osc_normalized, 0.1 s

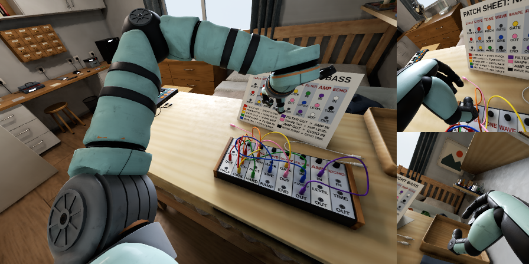R 545 -239 1098, 44 52 -73, 83 6 55, 13, tips 14 22 91, 14 57 91, 5 37 62. L 561 241 1053, 24 -12 -96, -45 -89 0, 13, tips 14 -22 90, 14 -57 92, 6 -37 62. Base. Head 50 34. Camera 145 68 1329, 43 64 -64, 75 -64 -14

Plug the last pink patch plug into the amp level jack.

[0.000, 0.000, 0.000, 0.000, 0.000, 0.000, 0.68, 0.000, 0.000, 0.000, 0.000, 0.000, 0.000, 0.000, 0.000, 0.000, 0.013, 0.125, 0.007, 0.068, 0.088, -0.163, 0.68, 0.000, 0.000, 0.000, 0.000, 0.000, 0.000, 0.000, 0.000, 0.000, 0.000, 0.000, 0.000, 0.000, 0.000]
